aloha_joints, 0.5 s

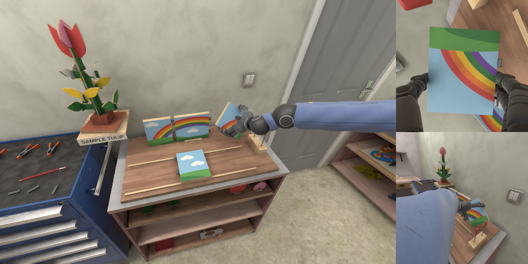R joints 98 66 -114 125 -22 -49 -26, 836 -316 176, 87 7 -49, -44 59 -68, 136, tips 0 -80 178, 15 79 179, -15 79 179. Torso joints 678. Base. Head -9 39. Camera 140 -21 687, 77 -11 -63, -15 -99 0
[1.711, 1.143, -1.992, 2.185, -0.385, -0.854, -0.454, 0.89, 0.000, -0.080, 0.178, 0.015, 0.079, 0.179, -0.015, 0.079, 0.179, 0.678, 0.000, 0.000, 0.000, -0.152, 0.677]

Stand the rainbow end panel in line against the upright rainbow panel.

[1.576, 1.160, -1.963, 2.143, -0.016, -0.873, -0.421, 0.80, 0.000, -0.047, 0.181, 0.015, 0.051, 0.182, -0.015, 0.052, 0.182, 0.678, 0.000, 0.000, 0.000, -0.152, 0.677]
